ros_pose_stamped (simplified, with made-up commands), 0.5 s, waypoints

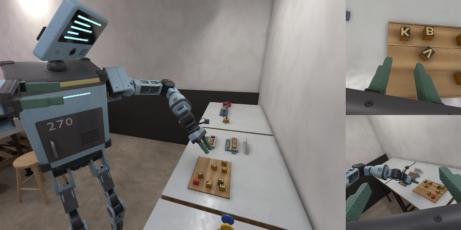R 412 -72 492, 14 99 -7, 98 -15 -13, 110. L 477 516 80, 60 17 -78, 28 -96 0, 36. Base. Camera 918 -134 578, -69 63 -36, 68 73 -3
right_pose: {position: {x: 0.4123, y: -0.0720, z: 0.4919}, orientation: {x: -0.584, y: -0.442, z: -0.484, w: 0.478}}
right_gripper: {position: 0.1100}
left_pose: {position: {x: 0.4765, y: 0.5157, z: 0.0801}, orientation: {x: -0.933, y: -0.135, z: -0.331, w: 0.045}}
left_gripper: {position: 0.0365}
base: {forward: 0.0000, left: 0.0000, turn_left: 0.000}

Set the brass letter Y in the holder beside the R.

right_pose: {position: {x: 0.4123, y: -0.0720, z: 0.4919}, orientation: {x: -0.584, y: -0.443, z: -0.485, w: 0.478}}
left_pose: {position: {x: 0.5088, y: 0.4433, z: 0.0815}, orientation: {x: -0.917, y: 0.153, z: -0.364, w: -0.060}}
